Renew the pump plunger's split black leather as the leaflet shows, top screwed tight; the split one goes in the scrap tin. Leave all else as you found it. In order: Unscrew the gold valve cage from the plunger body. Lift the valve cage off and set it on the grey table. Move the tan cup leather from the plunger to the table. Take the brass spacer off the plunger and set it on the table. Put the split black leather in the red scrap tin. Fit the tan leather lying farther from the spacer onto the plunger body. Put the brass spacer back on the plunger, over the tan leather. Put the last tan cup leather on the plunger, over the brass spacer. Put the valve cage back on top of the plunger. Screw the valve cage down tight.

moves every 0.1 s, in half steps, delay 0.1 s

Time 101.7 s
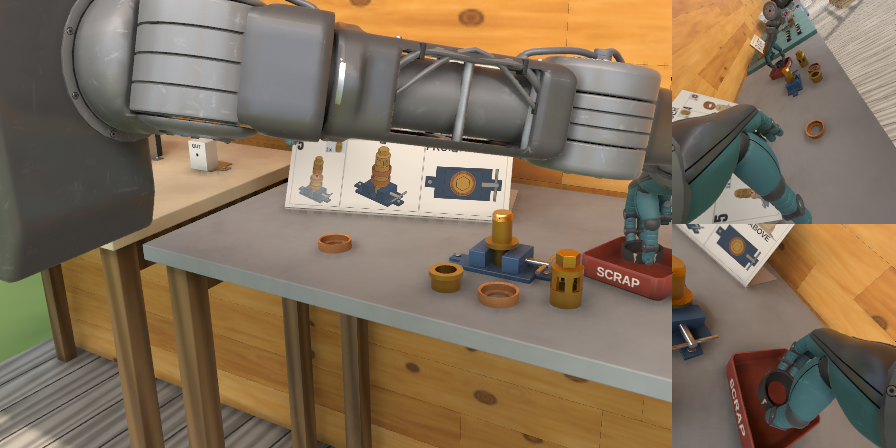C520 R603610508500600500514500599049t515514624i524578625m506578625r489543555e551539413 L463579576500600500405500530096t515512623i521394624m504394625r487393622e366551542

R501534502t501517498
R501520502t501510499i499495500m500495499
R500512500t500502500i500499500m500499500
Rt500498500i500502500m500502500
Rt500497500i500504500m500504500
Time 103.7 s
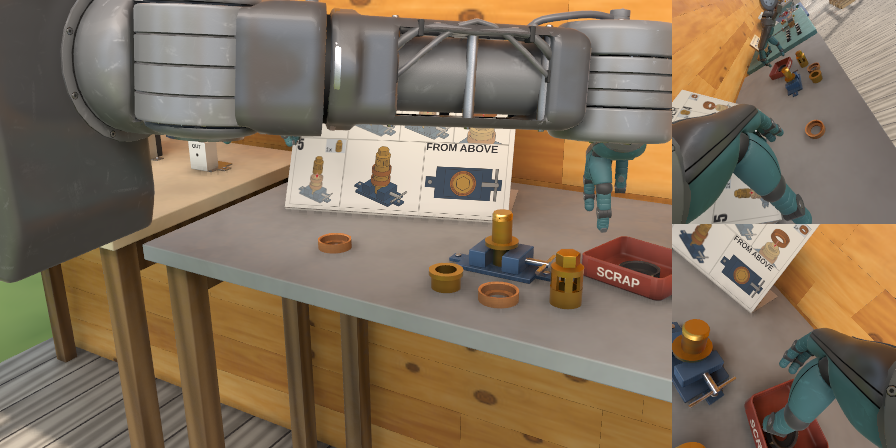C520 R589598513500600500519500598067t515506624i524588626m506588625r490540566e553531407 L463579576500600500405500530096t515512623i521394624m504394625r487393622e366551542

R400488544500510503500
R400492544498510501500
R399498545498510501500e493492532
R399502542501510502500e493492541
R400504544501508502500e490498543
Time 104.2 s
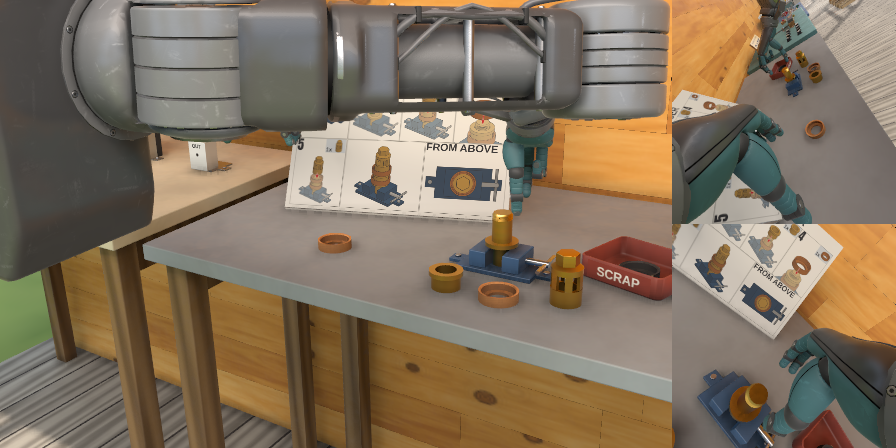C520 R559595526500600500529500596067t515506624i524588626m506588625r490540566e553527412 L463579576500600500405500530096t515512623i521394624m504394625r487393622e366551542

R402506542500508500500e486504549
R400508544500510500500e481504558
R399514542500510500500e479508558
R400516541501508502500e474512562
R402518539498508501500e468514567
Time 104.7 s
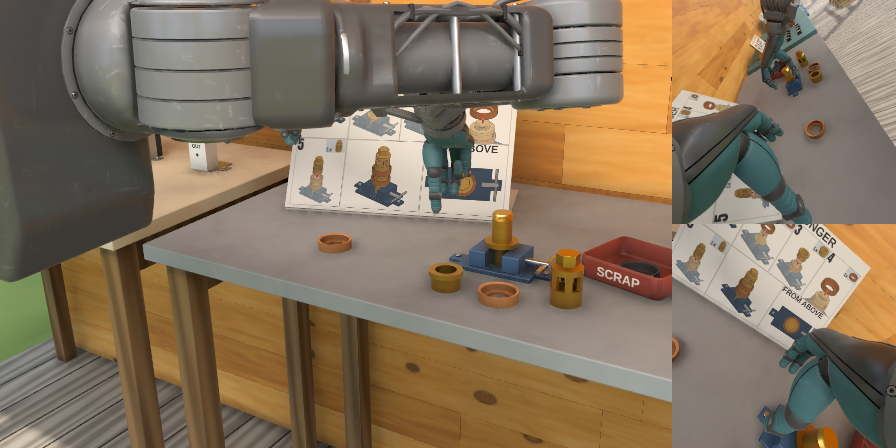C520 R536597536501600500536500593067t515506624i524588626m506588625r490540566e548528426 L463579576500600500405500530096t515512623i521394624m504394625r487393622e366551542

R403520541498510501500e462516569
R403524544500510500500e456520569
R403528541500508500500e451524569
R406532538500508500500e447520567
R417536535500508500500
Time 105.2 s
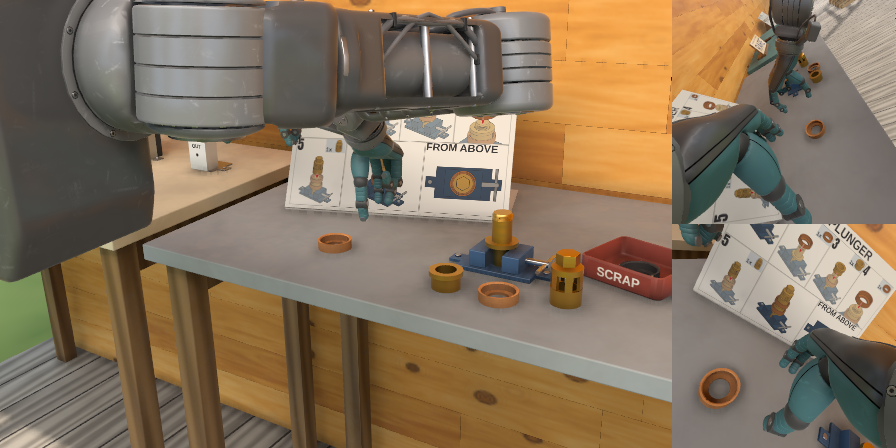C520 R507603548500600499544500590067t515506624i524588626m506588625r490540566e538532444 L463579576500600500405500530096t515512623i521394624m504394625r487393622e366551542

R431532530500508500500
R452524520
R472516511
R490508503
hold
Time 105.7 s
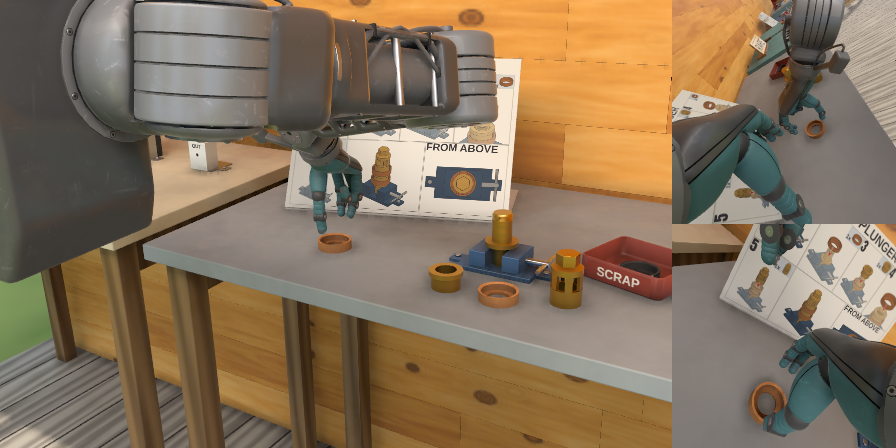C520 R493610554500600499548500588067t515506624i524588626m506588625r490540566e527538455 L463579576500600500405500530096t515512623i521394624m504394625r487393622e366551542

hold
R499512493500502500500
R497524487
R498534489
R499534496t500506500i500495500m500494500
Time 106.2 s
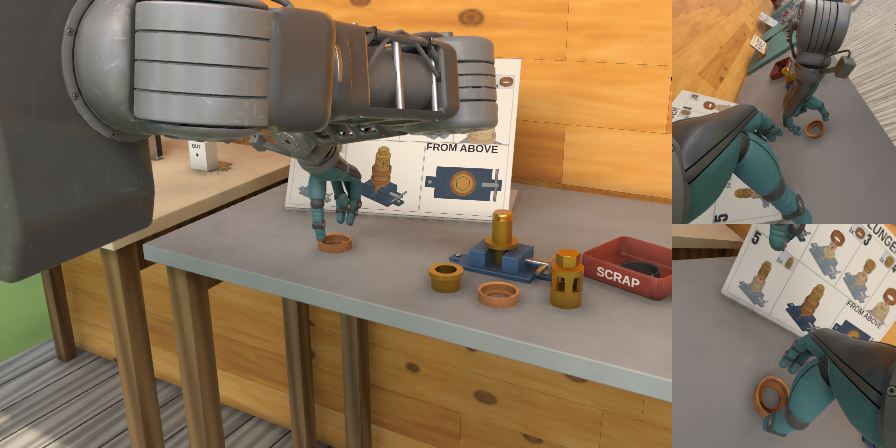C520 R493612552500600499549500587067t515506624i524588626m506588625r490540566e527539455 L463579576500600500405500530096t515512623i521394624m504394625r487393622e366551542

R500526500t500504500i499499500m500498500
R500514500t501519499i499492500m500491499r500500498
Rt500504500i500495500m500495500r500500501e500498500
Rt500503500m500495500r500500501
Rt500510498i500495499m500495499r500501500
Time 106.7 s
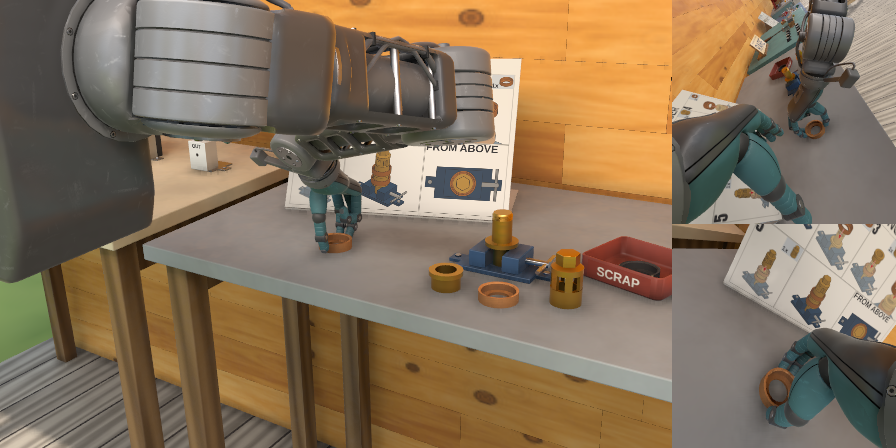C520 R493618552500600500549500587052t515515624i524582626m506581625r490540566e526542455 L463579576500600500405500530096t515512623i521394624m504394625r487393622e366551542

Rt502530493i499488498m500488497r500500497
Rt504544485i498481497m500481494r500500497
Rt504539487r500500497
R500492500t503533490m500481495r500500497
R502482499t501524494i499485498m500485497r500500497
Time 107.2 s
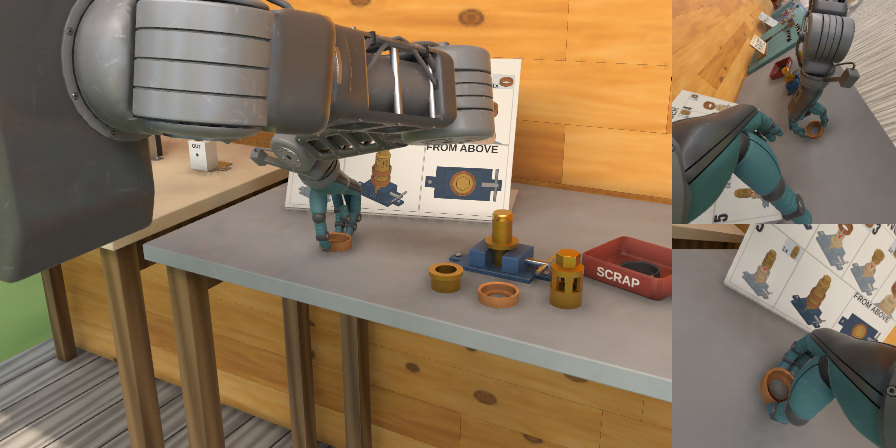C520 R493618552500600500549500587044t516521624i524580625m506580625r490540562e526542455 L463579576500600500405500530096t515512623i521394624m504394625r487393622e366551542

R507464496t500516497i499490499m500490498r500500497
R519452492t500512498i499493499m500493499r500501497e524470485
R542440482t500509498i499495499m500494499r500501497e537462473
R565434471500500500500t500507499i499497500m500496500e550458457
R582440464t500505499i500498500m500497499r500501499e557462440
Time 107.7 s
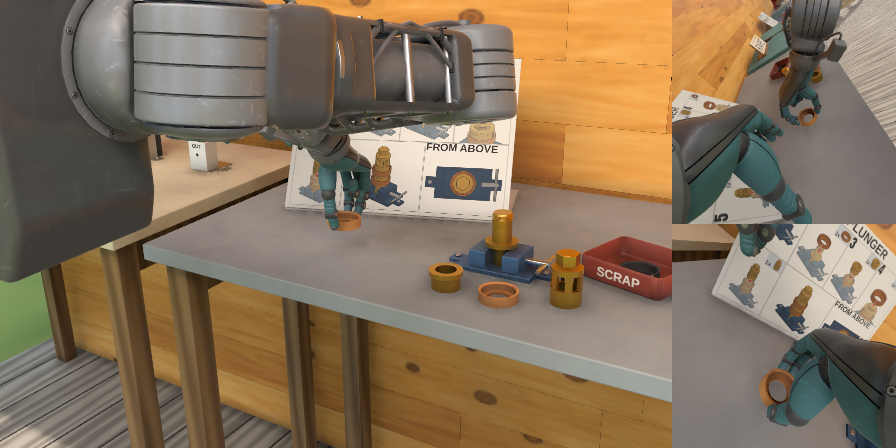C520 R497608550500600500549500587046t515518624i524579625m506579625r490541558e531536452 L463579576500600500405500530096t515512623i521394624m504394625r487393622e366551542

R590450460i500498500r500501500e553470436
R593462457t501509499i500496500m500495499e549474431
R594470456t501514498i499494500m500493499e544478431
R598478455500500500500t502519497i499491499m500490498e538488431
R598482455r500501499e534486429
